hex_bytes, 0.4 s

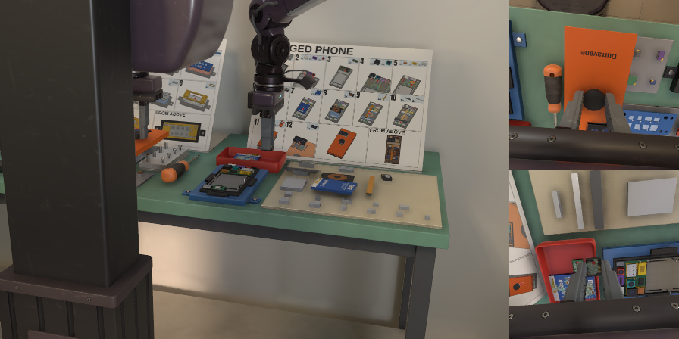R 38 363 1291, 0 100 -1, -25 -1 -97, 19. L -245 330 1230, 0 100 0, -97 0 24, 28. Base. Camera 1283, 1 31 95, 100 -2 0

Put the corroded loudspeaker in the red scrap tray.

84B5BF8BB800800800FF5801805800800800800FFB800800800
